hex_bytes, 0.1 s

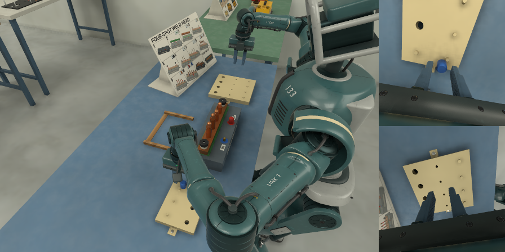R 238 594 1109, 0 100 0, 94 0 -35, 28. L -25 691 485, 0 100 -1, -94 1 34, 35. Base. Camera 736, 0 68 74, 100 1 0

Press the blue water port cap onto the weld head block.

800800800800800800BEE800800800800800800AE7800800800
